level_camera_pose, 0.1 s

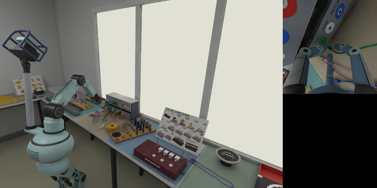R -411 797 1812, 48 76 44, -47 64 -61, 26, tips 0 -18 146, 19 11 147, -19 11 147. Base. Camera 857, 1 31 95, 100 -2 0
R397699703548576544453564439026t500500500i500500500m500500500 B500500500

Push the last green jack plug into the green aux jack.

R393692699548576544453564439023t500499500i499499499m502499499
